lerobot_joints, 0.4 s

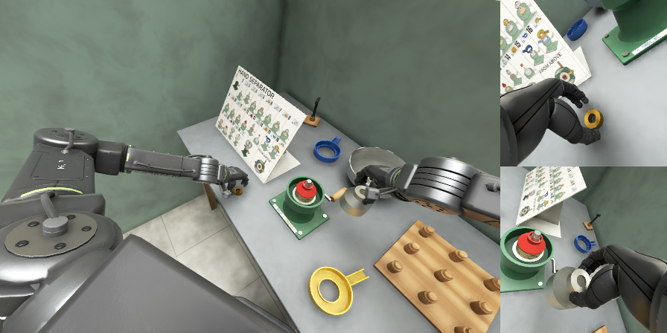R joints 97 45 -107 122 53 -59 68, 488 -87 987, 0 0 -100, 92 38 0, 33, tips 12 16 104, 20 63 105, 5 62 105, -8 34 48, -18 34 43. L joints 54 67 -93 109 28 -33 56, 461 268 794, 0 0 -100, -95 31 0, 46, tips 12 -10 105, 20 -68 105, 5 -69 105, -8 -34 55, -18 -33 50. Torso joints 749. Base. Head 28 50. Camera 121 36 1414, 56 30 -77, 47 -88 0
{"right_j1.pos": 97.0, "right_j2.pos": 44.6, "right_j3.pos": -106.8, "right_j4.pos": 121.8, "right_j5.pos": 53.2, "right_j6.pos": -58.8, "right_j7.pos": 67.7, "right_grip.pos": 41, "right_thumb_x.pos": 12.1, "right_thumb_y.pos": 16.5, "right_thumb_z.pos": 104.4, "right_index_x.pos": 20.0, "right_index_y.pos": 62.7, "right_index_z.pos": 105.0, "right_middle_x.pos": 5.4, "right_middle_y.pos": 62.0, "right_middle_z.pos": 105.3, "right_ring_x.pos": -8.1, "right_ring_y.pos": 34.1, "right_ring_z.pos": 47.7, "right_little_x.pos": -18.0, "right_little_y.pos": 33.9, "right_little_z.pos": 43.4, "left_j1.pos": 54.5, "left_j2.pos": 67.1, "left_j3.pos": -93.5, "left_j4.pos": 108.8, "left_j5.pos": 27.9, "left_j6.pos": -33.1, "left_j7.pos": 55.7, "left_grip.pos": 57, "left_thumb_x.pos": 12.5, "left_thumb_y.pos": -9.9, "left_thumb_z.pos": 104.8, "left_index_x.pos": 20.2, "left_index_y.pos": -68.4, "left_index_z.pos": 105.5, "left_middle_x.pos": 5.2, "left_middle_y.pos": -69.1, "left_middle_z.pos": 105.4, "left_ring_x.pos": -8.0, "left_ring_y.pos": -33.6, "left_ring_z.pos": 55.3, "left_little_x.pos": -17.6, "left_little_y.pos": -32.7, "left_little_z.pos": 50.3, "t1.pos": 748.9, "forward.pos": 0.0, "left.pos": 0.0, "turn_left.pos": 0.0, "pan.pos": 27.8, "tilt.pos": 50.4}

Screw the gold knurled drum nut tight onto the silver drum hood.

{"right_j1.pos": 101.6, "right_j2.pos": 28.1, "right_j3.pos": -100.4, "right_j4.pos": 113.8, "right_j5.pos": 62.1, "right_j6.pos": -66.8, "right_j7.pos": 72.3, "right_grip.pos": 23, "right_thumb_x.pos": 12.8, "right_thumb_y.pos": 31.5, "right_thumb_z.pos": 101.4, "right_index_x.pos": 19.0, "right_index_y.pos": 55.8, "right_index_z.pos": 103.7, "right_middle_x.pos": 5.3, "right_middle_y.pos": 54.0, "right_middle_z.pos": 103.2, "right_ring_x.pos": -8.1, "right_ring_y.pos": 34.3, "right_ring_z.pos": 47.4, "right_little_x.pos": -18.0, "right_little_y.pos": 34.9, "right_little_z.pos": 42.4, "left_j1.pos": 54.5, "left_j2.pos": 67.2, "left_j3.pos": -93.5, "left_j4.pos": 108.9, "left_j5.pos": 27.9, "left_j6.pos": -33.2, "left_j7.pos": 55.7, "left_grip.pos": 57, "left_thumb_x.pos": 12.5, "left_thumb_y.pos": -9.9, "left_thumb_z.pos": 104.8, "left_index_x.pos": 20.4, "left_index_y.pos": -68.9, "left_index_z.pos": 105.4, "left_middle_x.pos": 5.2, "left_middle_y.pos": -69.2, "left_middle_z.pos": 105.4, "left_ring_x.pos": -8.1, "left_ring_y.pos": -33.6, "left_ring_z.pos": 55.3, "left_little_x.pos": -17.4, "left_little_y.pos": -32.7, "left_little_z.pos": 50.5, "t1.pos": 748.7, "forward.pos": -0.1, "left.pos": 0.0, "turn_left.pos": 0.0, "pan.pos": 27.8, "tilt.pos": 50.4}
